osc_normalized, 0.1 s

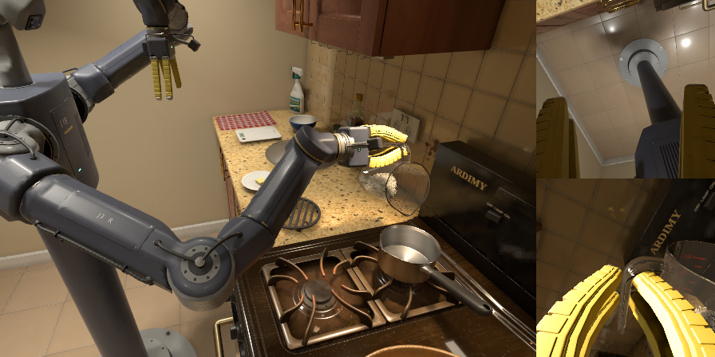R 877 -299 314, 100 -1 -9, -9 -35 -93, 7. L 354 91 385, 0 0 -100, -19 -98 0, 110. Camera 392 -870 623, 23 83 -50, 96 -27 -2

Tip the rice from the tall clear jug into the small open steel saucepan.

[0.001, -0.032, -0.005, 0.068, -0.004, 0.000, 0.98, 0.000, 0.000, 0.000, 0.000, 0.000, 0.000, -1.00]
